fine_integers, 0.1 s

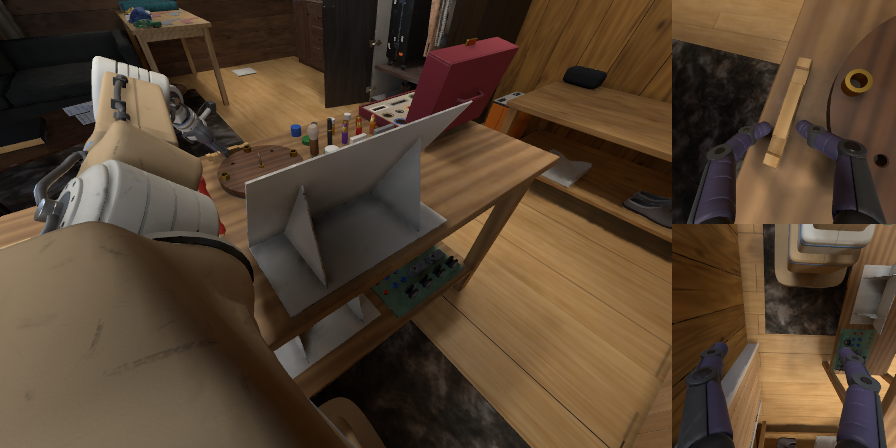R 366 -177 211, 0 0 -100, 0 100 0, 126, tips 0 -74 146, 0 74 147. L 214 882 19, 41 33 -85, 38 -91 -17, 29, tips 0 23 145, 0 -23 147. Base. Head 55 45. Camera 85 69 444, 40 58 -71, 82 -57 0
36648,-17744,21071,-9,-31386,2,12610,0,-7441,14611,0,7366,14673,21448,88240,1931,-27489,-4814,-7001,2910,0,2258,14525,0,-2312,14670,0,0,0,9610,7863

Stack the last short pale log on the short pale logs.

36641,-17721,21101,-10,-31385,9,12610,0,-7436,14613,0,7361,14675,21301,88262,1703,-27497,-4820,-6937,1777,0,1358,14625,0,-1812,14670,-2,4,1,9602,7863
